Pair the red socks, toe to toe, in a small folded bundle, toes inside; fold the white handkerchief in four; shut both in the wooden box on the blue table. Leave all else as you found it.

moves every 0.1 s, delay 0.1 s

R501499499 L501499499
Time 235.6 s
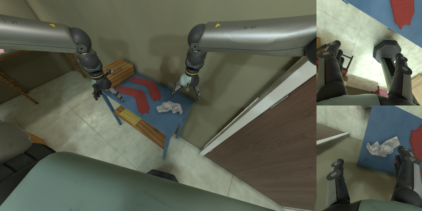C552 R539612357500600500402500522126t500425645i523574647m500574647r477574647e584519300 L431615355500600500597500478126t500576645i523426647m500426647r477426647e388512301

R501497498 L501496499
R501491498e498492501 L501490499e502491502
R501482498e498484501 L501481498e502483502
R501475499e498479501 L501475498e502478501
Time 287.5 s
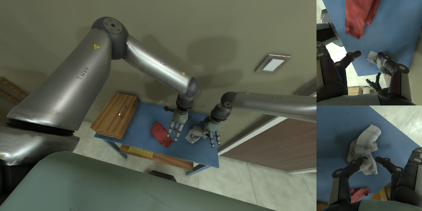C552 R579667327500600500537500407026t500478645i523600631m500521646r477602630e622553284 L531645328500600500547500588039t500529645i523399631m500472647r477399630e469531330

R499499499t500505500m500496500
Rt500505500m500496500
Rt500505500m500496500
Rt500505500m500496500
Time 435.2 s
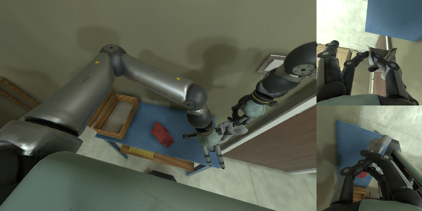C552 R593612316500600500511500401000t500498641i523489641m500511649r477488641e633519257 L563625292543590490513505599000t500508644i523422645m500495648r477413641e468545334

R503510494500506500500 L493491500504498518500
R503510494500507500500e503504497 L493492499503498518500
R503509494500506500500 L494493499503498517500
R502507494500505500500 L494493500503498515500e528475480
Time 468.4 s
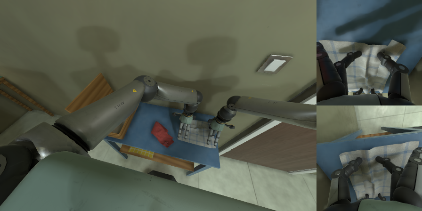C552 R595680334500600500474500403029t500475645i523600631m500522647r477602629e623560283 L549680346500600500526500596035t500528645i523398629m500475646r477398629e487570324

Rt500505500m500495500 Lt500495500m500504500
Rt500505500m500495500 Lt500495500m500504500
Rt500505500m500495500 Lt500495500m500504500
Rt500505500m500495500 Lt500495500m500504500
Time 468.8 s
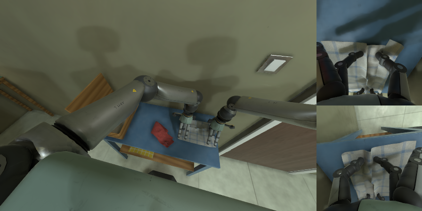C552 R595680334500600500474500403019t500479645i523600631m500516647r477602629e623560283 L549680346500600500526500596026t500523645i523398629m500480646r477398629e487570324

Rt500505500m500494500 Lt500495500m500504500
Rt500505500m500494500 Lt500496500m500504500
Rt500505500m500494500 Lt500496500m500504500
Rt500505500m500494500 Lt500496500m500504500
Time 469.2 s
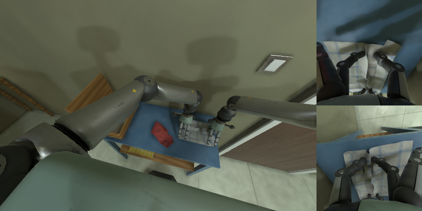C552 R595680334500600500474500403009t500484645i523600631m500511647r477602629e623560283 L548680346500600500526500596017t500518645i523398629m500484646r477398629e487570324

Rt500505500m500494499 Lt500496500m500504500
Rt500500499m500493499 Lt500496500m500504500
Rt500498500m500494500 Lt500496500m500504500
Rt500501500m500497500 Lt500496500m500504500
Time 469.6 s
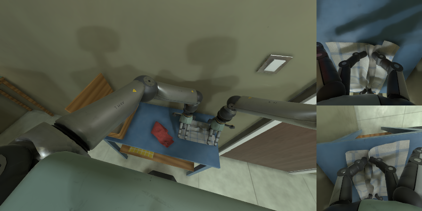C552 R595680334500600500474500403000t500487645i523600631m500505647r477602629e623560283 L548680346500600500526500596009t500514644i523398629m500488646r477398629e487570324

Rt500510497i500501499m500487493r500499501 Lm500505500
Rt500520491i500498502m500475483r500496504 Lt500496500m500504500
Rt500526486i500495504m500465474r500493506 Lm500504500
Ri500493505r500493506 Lt500496500m500505500
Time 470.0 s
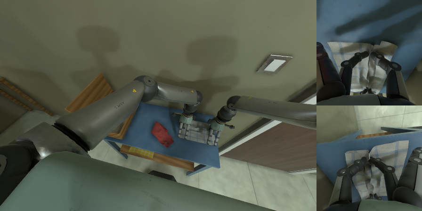C552 R595680334500600500474500403000t500487645i523599633m500504647r477600631e623560283 L548680346500600500526500596001t500511644i523398629m500492647r477398629e488570324

Ri500493505m500465475r500493505 Lt500496500
Ri500493505r500493505 Lt500496498m500507497
Ri500493504 Lt500486494i500503502m500521489r500502502
Ri500493504r500493504 Lt500477488i500506505m500533479r500506505
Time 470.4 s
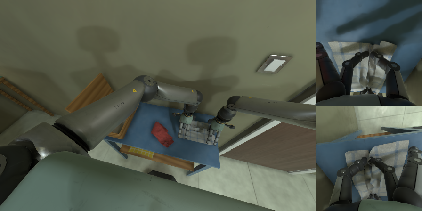C552 R595680334500600500474500403000t500487645i523591639m500504647r477592638e623560283 L549680346500600500526500596001t500511645i523398629m500492647r477398629e488570324

Ri500494503 Lt500475486i500506505m500537475r500508506
R499499498i500494503r500495503 L498500499i500506505r500507506
R499491497i500494503r500494503 L498492497i500506505r500506505
R498482497i500494503 L499482496i500507505r500507504
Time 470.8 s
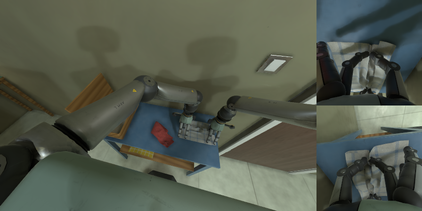C552 R595679334500600500474500403000t500487645i523583643m500504647r477585642e624560282 L548679345500600500526500596000t500510645i523405635m500493647r477405636e487569324

R498475497 L498476496i500507505
R497477496r500496501 L498477496i500504503
R498485497r500497501 L498485497i500504502
Li500501501
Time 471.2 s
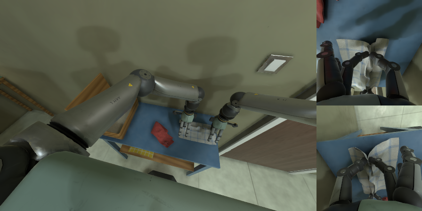C552 R594670333500600500474500403000t500487645i523578645m500504647r477579644e626555280 L548670344500600500526500596000t500510645i523411640m500493647r477415643e484563327

Rr500499501
Li500502501
Li500501500
hold
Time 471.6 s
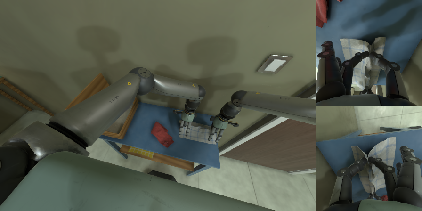C552 R594670333499600500474500403000t500487645i523578645m500504647r477578645e626555280 L548670344500600499526501596000t500510645i523414642m500493647r477416643e484563326

Li500502501
L499499500i500505502
Li500505503
Li500504502
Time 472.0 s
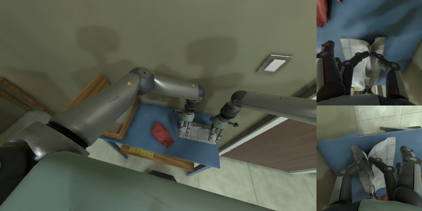C552 R594670333500600500474500403000t500487645i523578645m500504647r477578645e626555280 L548670344500600499526501596000t500510645i523417643m500493647r477416643e485563327

Li500504502
Li500502501
Li500502501
Li500502500
Li500501500
Li500501500
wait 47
R498496498 L498497498
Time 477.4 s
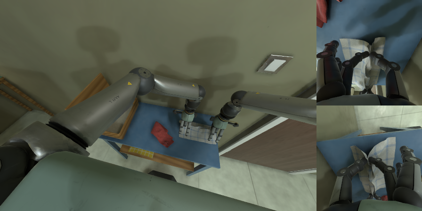C552 R594670333500600500474500403000t500487645i523578645m500504647r477578645e626555280 L548670344500600499526501596000t500510645i523422645m500493647r477416643e484563327

R497493496 L497494496
R497490495 L496490494
R496488493 L495487492500499500500
R496485491 L494485490
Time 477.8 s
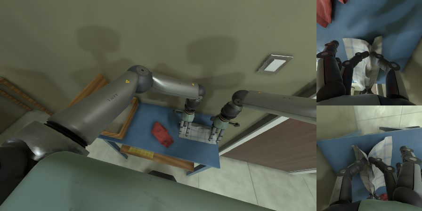C552 R593667331500600500474500403000t500487645i523578645m500504647r477578645e627553278 L547667342500600499526500597000t500510645i523422645m500493647r477416643e482561328

R495482489 L494483488
R494479487500499500500 L494479486500499500500
R494477486 L493476485
R494476486500499500500 L492476484500499500500
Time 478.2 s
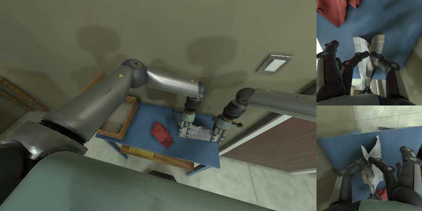C552 R591658326499600500475500403000t500487645i523578645m500504647r477578645e630549274 L545658337500600500525500597000t500510645i523422645m500493647r477416643e478556330

R493475486e504486493 L492476485e491483504
R493478487500499499500 L493478486500499500500e495480502
R495481488 L494481488e498478500
R496484490500499500500 L495485489
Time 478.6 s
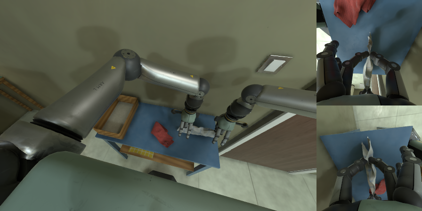C552 R589649320500600501476501403000t500487645i523578645m500504647r477578645e633544271 L543650331501600500523500597000t500510645i523422645m500493647r477416643e475548332

R497487492 L496487491
R497490494 L496489493
R496493495 L497493495
R497495497 L498496498500499500500
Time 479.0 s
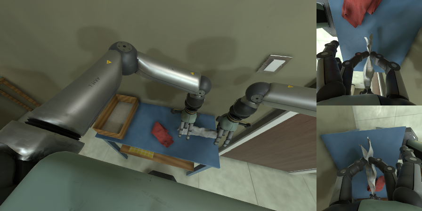C552 R588645318500600501477501403000t500487645i523578645m500504647r477578645e634542269 L541645328500600500523500597000t500510645i523422645m500493647r477416643e473545332

L498498499
hold
hold
hold
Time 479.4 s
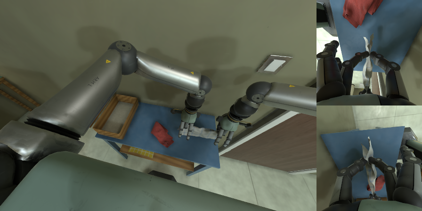C552 R588645318500600500477500403000t500487645i523578645m500504647r477578645e634542268 L541645328500600500523500597000t500510645i523422645m500493647r477416643e473545332

hold
R499499500
hold
hold
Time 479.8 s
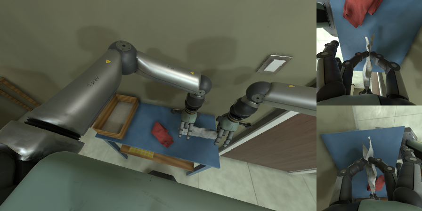C552 R588645318500600500477500403000t500487645i523578645m500504647r477578645e634542268 L541645328500600500523500597000t500510645i523422645m500493647r477416643e473545332

hold
hold
hold
hold
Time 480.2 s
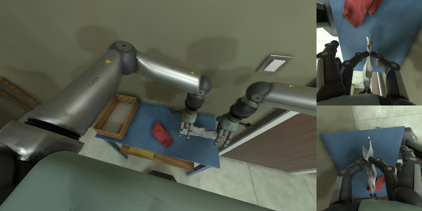C552 R588645318500600500477500403000t500487645i523578645m500504647r477578645e634542268 L541645328500600500523500597000t500510645i523422645m500493647r477416643e473545332

hold
L499499499
hold
hold
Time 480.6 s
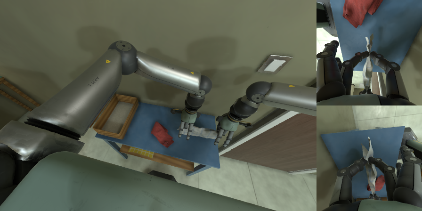C552 R588645318500600500477500403000t500487645i523578645m500504647r477578645e634542268 L541645328500600500523500597000t500510645i523422645m500493647r477416643e473545332

hold
hold
hold
hold
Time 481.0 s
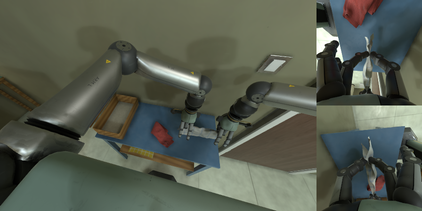C552 R588645318500600500477500403000t500487645i523578645m500504647r477578645e634542268 L541645328500600500523500597000t500510645i523422645m500493647r477416643e473545332

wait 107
R498508504 L498508503
R498516508 L498516508
R499519513 L499519513
R500517516 L501517516
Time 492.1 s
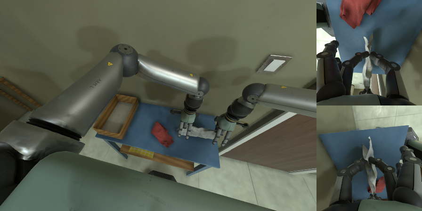C552 R588650322500600500477500403000t500487645i523578645m500504647r477578645e632545272 L541651332500600500523500597000t500510645i523422645m500493647r477416643e474548332

R503516518 L502516518
R504516521 L504517520
R504517521 L504518521
R504519521 L504519521
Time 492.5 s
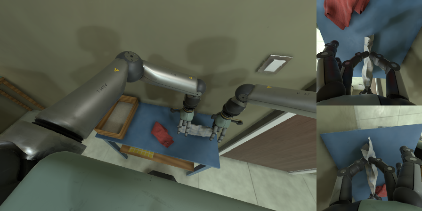C552 R590658330500600500477500403000t500487645i523578645m500504647r477578645e627549278 L543659341500600500523500597000t500510645i523422645m500493647r477416643e477553331

R504520520 L504520520
R504520519 L503520520
R504519518 L503520518
R503519518e484512517 L503520518
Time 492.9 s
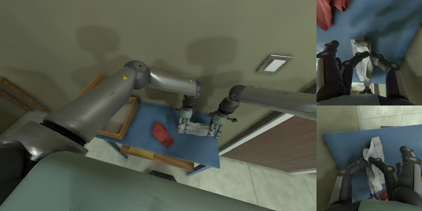C552 R592667339500600500477500403000t500487645i523578645m500504647r477578645e622555284 L545668349500600500523501597000t500510645i523422645m500493647r477416643e483560328

R503519517e483511517 L503519516
R503517516 L503518516
R503516515 L503516516
R503514513 L502514513
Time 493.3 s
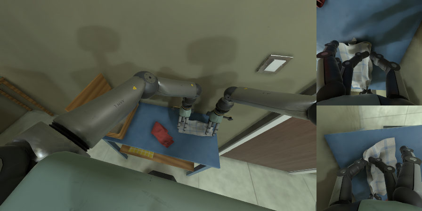C552 R594676347500600500477500403000t500487645i523578645m500504647r477578645e616559290 L547676357500600499523501597000t500510645i523422645m500493647r477416643e490568323

R501508507 L501508507
hold
hold
R499498499
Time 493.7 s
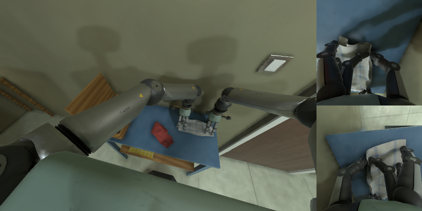C552 R594678349500600500477500403000t500487645i523578645m500504647r477578645e614561291 L548678359500600500523500597000t500510645i523422645m500493647r477416643e493570320

hold
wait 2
R500499500
hold
hold
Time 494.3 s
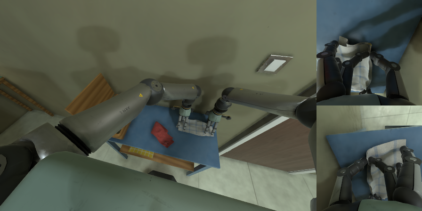C552 R595678349500600500477500403000t500487645i523578645m500504647r477578645e614561291 L548678359500600500523500597000t500510645i523422645m500493647r477416643e493570320

hold
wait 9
R499499500 L498500504
R499499501t500525487m500466475 L498500508m500536476r500495497
R500500502t500516492i500506497m500477484r500507497 L499499506t500484491i500493497m500525484e512512488
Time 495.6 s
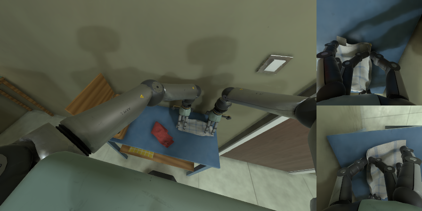C552 R595678349500600500477500403000t500487645i523578645m500504647r477578645e614561291 L547679361500600500523500597000t500510645i523422645m500493647r477416643e495572319

Rt500500498i500514492m500500496r500516490 L499498502t500502498i500486492m500502496r500490493
R499499500t500488500i500519489m500517499r500518489 L498499500t500515500i500480487m500484500r500487491
Rt500485501i500517489m500520500 L498498500t500517500i500484489m500481500
R499499501t500486502i500512491m500520502r500511492 Lt500516501m500481502r500491493
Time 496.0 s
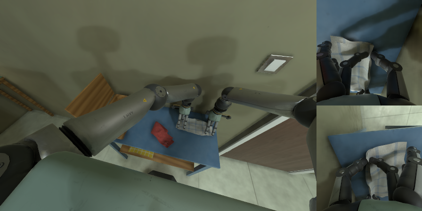C552 R595678350500600500477500403017t500481644i523596635m500516645r477595635e613561292 L548678363500600500523500597019t500519644i523405634m500483646r477406636e497574316

R499499501t500493501m500509501r500508494 L498499499t500508501i500494496m500491501
R499499501i500504497 L498499499t500503500i500496497m500498500
L498499500i500497498r500496497
R500499500m500499500
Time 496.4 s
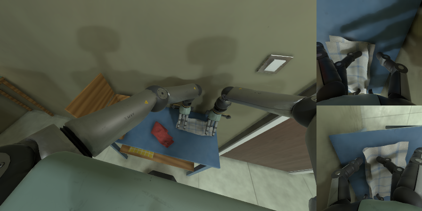C552 R595678351500600500477500403033t500474645i523601630m500525646r477602630e613562292 L548678363500600500523500597034t500527645i523398630m500475647r477402633e498574315

R499499501 L498498499r500496496
R499499501i500502498 L498498499r500497497
R499496500r500502498 L497496498
R499483497 L495483496
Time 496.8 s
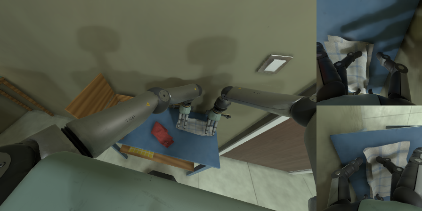C552 R595678351500600500477500403032t500474645i523601631m500524646r477601630e612562292 L548678364500600500523500597034t500527645i523397629m500475646r477398630e498575315

R498468495 L494468494
R498461492500502500500 L493458492
R498462490500504500500 L492457489
R500466488500507500500 L490455487
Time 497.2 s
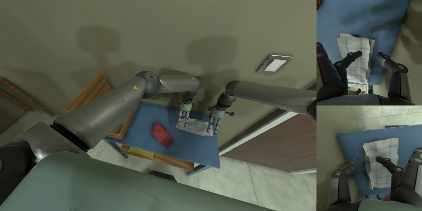C552 R595664349500600501474501403032t500474645i523601631m500524646r477601631e618553288 L546663361500600501523499597034t500527645i523397629m500475646r477398629e487561325

R501470486499510500500 L488455485
R502475484499514500500 L486454484e476466512
R502476483500516500500 L484453482e476460508
R502477482500517500500 L483453481e479456503
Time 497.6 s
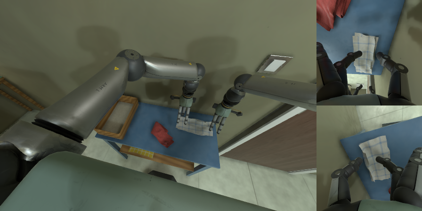C552 R596652342500600501456501410032t500474645i523601631m500524646r477601631e624548281 L541643355501600501523499597034t500527645i523397629m500475646r477398629e475545331

R503478482499518500500 L483452480e481455499
R503477482499518500500 L482451480e481456496
R503477482500518500500e510489485 L482452480e480461495
R503478482500517500500e508486486 L483453480e482461491
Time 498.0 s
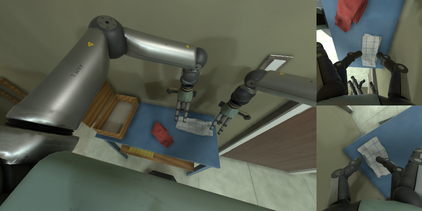C552 R598643335500600501434501425032t500474645i523601631m500524646r477601631e630543274 L534623347500600501523499597034t500527645i523397629m500475646r477398629e464526330

R503478482500517500500e507484486 L483452481e483460488
R503478481499518500500e507486486 L483452481e483458484
R502479483499517500500e506487487 L484455482e484464484
R501487489500510500500e502492493 L490473488
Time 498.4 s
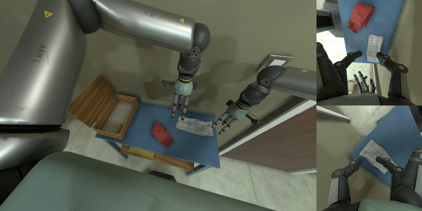C552 R600634328500600500417500445032t500474645i523601631m500524646r477601631e634537267 L528603339500600501523499597034t500527645i523397629m500475646r477398629e456509324

L496490496
L499500500
R499500501
R498499499
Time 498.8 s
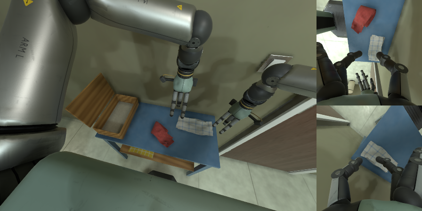C552 R600633327500600500415500447032t500474645i523601631m500524646r477601631e634536266 L527600338500600500522500597034t500527645i523397629m500475646r477398629e455507323

R498498498500500500500
hold
hold
L499499499
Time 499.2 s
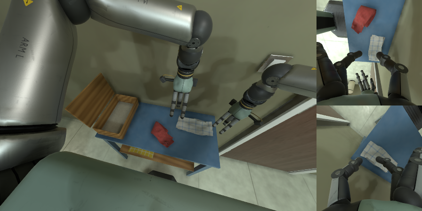C552 R600632327500600500415500447032t500474645i523601631m500524646r477601631e634536266 L527600338500600500522500597034t500527645i523397629m500475646r477398629e455507323

hold
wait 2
Rt500498501i500501499m500503501r500501499
Rt500486504i500495504m500515504r500495504
Rt500472505i500484511m500532504r500484511
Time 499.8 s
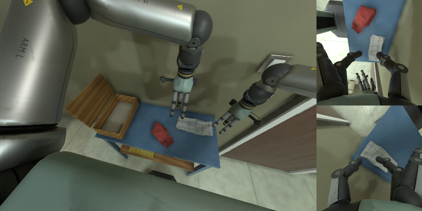C552 R600632327500600500415500447034t500473646i523600631m500525647r477600631e634536266 L527600338500600500522500597034t500527645i523397629m500475646r477398629e455507323

Rt500459501i500477513m500538501r500477513
Rt500463497i500482509m500535496r500481509
Rm500523495r500489504
Rt500485496i500496501m500512497r500496501
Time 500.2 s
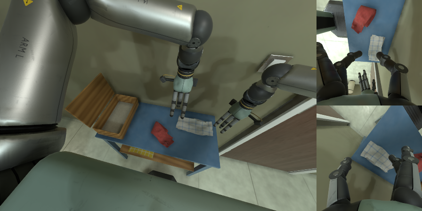C552 R600632327500600500415500447113t500435648i523576646m500566649r477576646e634536266 L527600338500600500522500597034t500527645i523397629m500475646r477398629e455507323

Rt500491497
hold
Rt500498499 B500502500
B500509500
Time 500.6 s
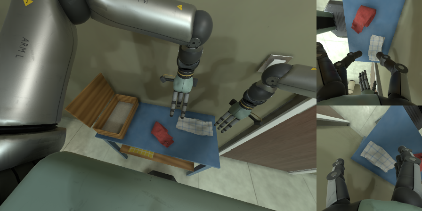C552 R600632327500600500415500447126t500425645i523574646m500574646r477574646e634536266 L527600338500600500522500597034t500527645i523397629m500475646r477398629e455507323

B500519499
B500530499
B500540499
B499549500
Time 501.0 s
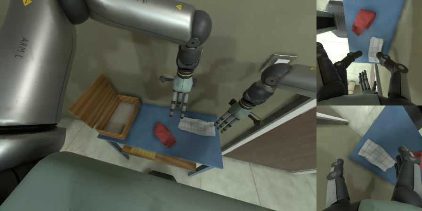C552 R599633327500600500415500447126t500425645i523574646m500574647r477574646e629536268 L526600338500600500522500597034t500527645i523397629m500475646r477398629e450507324

B499554499
B500560499
B500564498
B499566499
